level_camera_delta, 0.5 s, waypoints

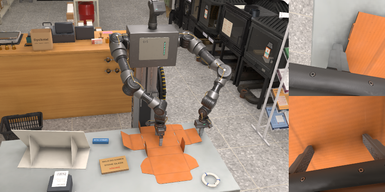R 153 1327 1592, 0 100 0, -19 0 98, 108. L 465 1324 1660, 0 100 0, -98 0 -19, 0. Base. Camera 2162, 2 52 85, 100 -4 0

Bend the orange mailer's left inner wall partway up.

R499510499500500500501 L482484494499500507500 B500500501
